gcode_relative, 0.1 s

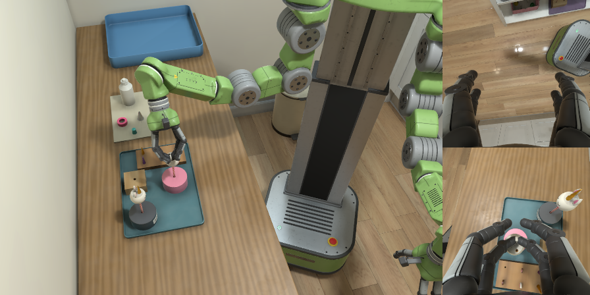R 447 -487 178, 43 32 -85, 61 -79 0, 13, tips 19 -14 147, 18 15 147, -18 8 147, -18 -7 147. L 561 259 41, 3 -5 -100, -94 -34 -1, 126, tips 18 74 147, 18 -74 147, -18 -74 147, -18 74 147. Base. Camera 1130 -122 1106, -62 -19 -76, -29 96 0

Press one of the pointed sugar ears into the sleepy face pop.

T1 G91 G1 X0.6 Y-1.3 Z2.5 A0.2 B-0.3 C-3.1 S13.1
T2 G91 G1 X0.3 Y-0.5 Z0.0
